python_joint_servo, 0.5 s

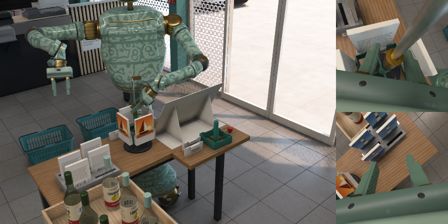R joints 104 68 -102 107 -128 77 21, 523 -362 1145, 47 0 -88, 1 -100 0, 49. L joints 57 27 -76 91 -106 56 -57, 435 -38 988, -3 -75 -67, -100 2 1, 42. Torso joints 441. Base. Camera 2026 -36 1772, -88 10 -46, 13 99 -3
right.servo_j([1.811, 1.186, -1.776, 1.873, -2.228, 1.351, 0.370])
right.gripper.move(0.049)
left.servo_j([0.995, 0.467, -1.321, 1.592, -1.843, 0.974, -1.002])
left.gripper.move(0.042)
torso.move(0.441)
base.move(0.000, 0.000, 0.000)

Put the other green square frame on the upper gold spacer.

left.servo_j([1.021, 0.585, -1.296, 1.691, -1.813, 1.015, -1.003])
